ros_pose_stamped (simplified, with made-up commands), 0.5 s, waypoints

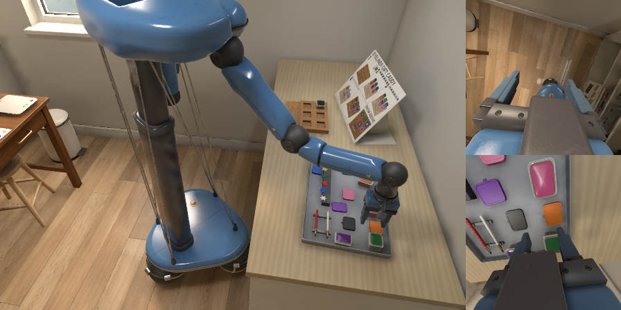R 229 -790 912, 0 1 -100, 60 -80 0, 55. L 245 497 962, 14 25 -96, 70 -71 -8, 94. Base. Camera -569 -1019 1840, 48 57 -67, 76 -65 -1
right_pose: {position: {x: 0.2289, y: -0.7901, z: 0.9120}, orientation: {x: -0.949, y: -0.314, z: -0.002, w: 0.003}}
right_gripper: {position: 0.0551}
left_pose: {position: {x: 0.2448, y: 0.4969, z: 0.9625}, orientation: {x: -0.918, y: -0.370, z: -0.114, w: 0.089}}
left_gripper: {position: 0.0940}
base: {forward: 0.0000, left: 0.0000, turn_left: 0.000}

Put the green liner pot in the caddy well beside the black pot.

right_pose: {position: {x: 0.1982, y: -0.8296, z: 0.9027}, orientation: {x: -0.949, y: -0.314, z: 0.000, w: 0.000}}
left_pose: {position: {x: 0.2448, y: 0.4970, z: 0.9624}, orientation: {x: -0.918, y: -0.370, z: -0.114, w: 0.089}}
base: {forward: -0.0001, left: -0.0001, turn_left: 0.000}
